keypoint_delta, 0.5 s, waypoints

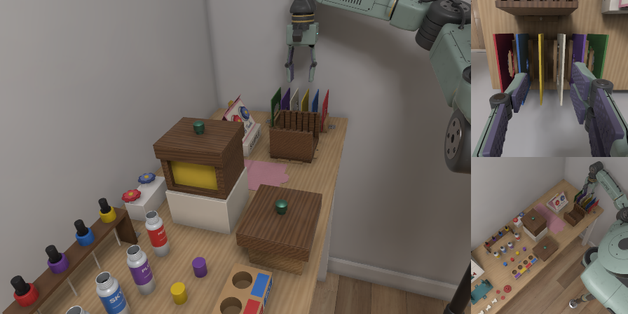R 174 325 962, -2 100 -7, -93 0 36, 50. Base. Camera 497, -5 53 85, 100 9 0

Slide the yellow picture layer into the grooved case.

R512546490466499515532499490 B500500500
